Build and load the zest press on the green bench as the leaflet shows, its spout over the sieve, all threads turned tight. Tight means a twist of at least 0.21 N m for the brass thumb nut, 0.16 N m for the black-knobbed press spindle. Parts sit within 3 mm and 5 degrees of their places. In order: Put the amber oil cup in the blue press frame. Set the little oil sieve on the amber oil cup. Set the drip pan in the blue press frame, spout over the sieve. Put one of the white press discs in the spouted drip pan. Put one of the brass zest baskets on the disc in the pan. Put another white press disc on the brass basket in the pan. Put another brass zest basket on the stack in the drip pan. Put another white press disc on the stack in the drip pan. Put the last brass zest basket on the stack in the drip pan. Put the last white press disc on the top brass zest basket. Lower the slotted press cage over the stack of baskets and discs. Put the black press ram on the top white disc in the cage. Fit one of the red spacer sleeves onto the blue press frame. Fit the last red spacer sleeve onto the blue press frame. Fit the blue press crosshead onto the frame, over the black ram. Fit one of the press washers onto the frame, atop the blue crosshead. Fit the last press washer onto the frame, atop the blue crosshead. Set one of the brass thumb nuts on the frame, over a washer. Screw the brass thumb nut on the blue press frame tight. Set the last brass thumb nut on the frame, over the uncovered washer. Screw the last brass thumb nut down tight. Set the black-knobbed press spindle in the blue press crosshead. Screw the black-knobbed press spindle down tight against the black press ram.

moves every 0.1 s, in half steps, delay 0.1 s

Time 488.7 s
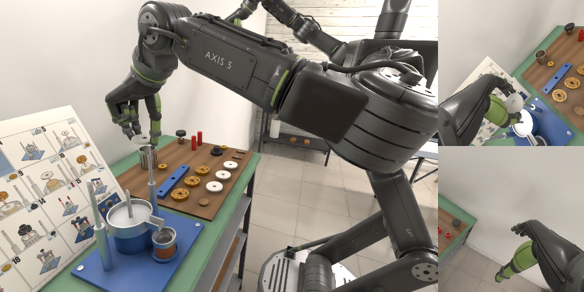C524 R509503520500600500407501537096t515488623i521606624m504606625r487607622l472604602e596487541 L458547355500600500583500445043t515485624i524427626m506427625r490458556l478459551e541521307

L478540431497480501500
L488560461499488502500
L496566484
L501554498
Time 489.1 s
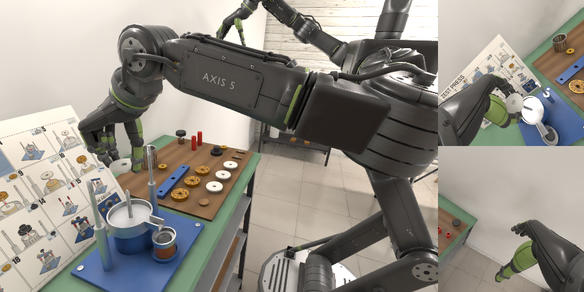C524 R510503520500600500407500537096t515488623i521606624m504606625r487607622l472604602e596487541 L453559342499600499590501456043t515485624i524427626m506427625r490458556l478459551e545521305

L503536502
L503516502
hold
hold
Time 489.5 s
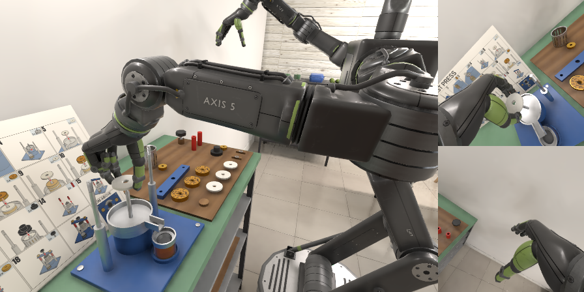C524 R510503520500600500407501537096t515488623i521606624m504606625r487607622l472604602e596487541 L453565343499600499590501456043t515485624i524427626m506427625r490458556l478459551e545522305

L504508500500500500500
L504520500501500498500
L502522501
L502518501
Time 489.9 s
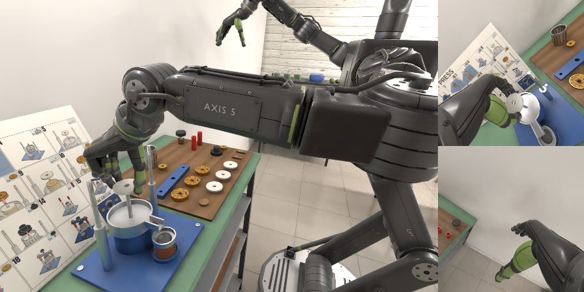C524 R510503520500600500407500537096t515488623i521606624m504606625r487607622l472604602e596487541 L453568342500600499590500456043t515485624i524427626m506427625r490458556l478459551e545523305

L503524502
L503534502
L502544501
L503546499
